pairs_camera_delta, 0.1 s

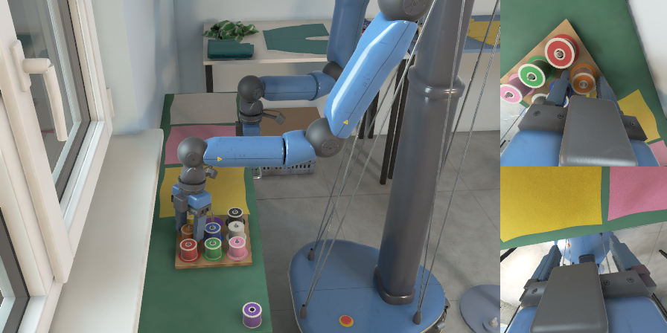R 3 -34 1619, 0 83 55, -7 -55 83, 94. L -155 164 1365, -9 89 46, -75 -36 56, 54. Base. Camera 1682, 0 -83 -55

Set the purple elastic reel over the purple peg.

R: position x=+0 y=+0 z=+0 | L: position x=+3 y=-16 z=-17 rotation rx=+0.0 ry=+0.1 rz=-0.1 | base forward=+0 left=+0 turn_left=+0.0
